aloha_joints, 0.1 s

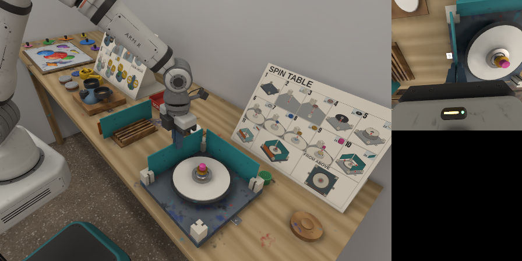R joints 48 24 111 0 45 -35, 383 -362 951, -1 0 -100, -22 -97 0, 3. Torso joints 490. Base. Camera -61 -725 1443, 66 44 -61, 58 -81 4
[0.842, 0.423, 1.936, -0.003, 0.788, -0.616, 0.03, 0.490, 0.000, 0.000, 0.000]

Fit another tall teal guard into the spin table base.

[0.842, 0.425, 1.937, -0.004, 0.785, -0.615, 0.18, 0.490, 0.000, 0.000, 0.000]
